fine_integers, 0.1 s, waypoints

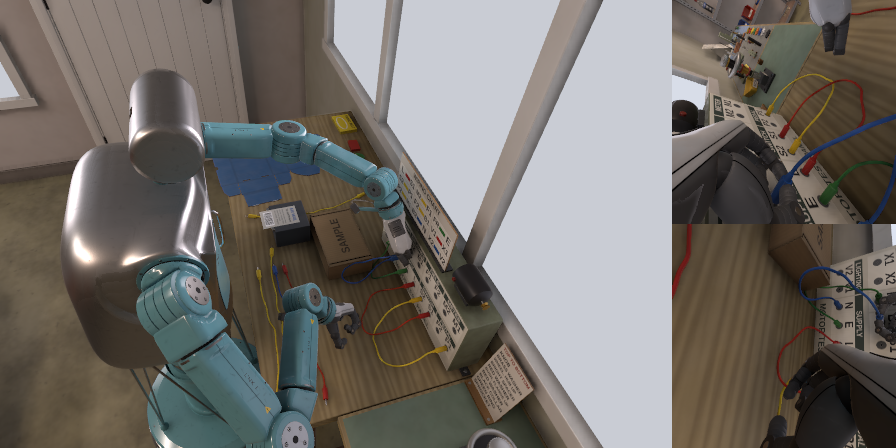R 418 -215 823, 22 -51 -83, 75 63 -19, 12, tips 17 28 106, 17 67 107, 6 43 74. L 616 -55 902, 34 8 -94, 0 100 9, 1, tips 18 -35 106, 19 -56 108, 7 -45 63. Base. Camera 204 -693 1800, 22 65 -73, 96 -29 3
41804,-21512,82266,10635,24415,-5483,1228,1701,2770,10601,1732,6652,10749,600,4345,7422,61622,-5476,90215,268,27916,1213,74,1802,-3473,10566,1861,-5629,10790,673,-4464,6286,0,0,0

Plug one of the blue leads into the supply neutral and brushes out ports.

41811,-21472,82268,10633,24417,-5488,1273,1706,2665,10600,1690,6676,10749,612,4380,7420,61996,-5451,90187,276,27901,1224,66,1860,-4462,10107,2048,-4542,10109,675,-4470,6281,-4,-5,0
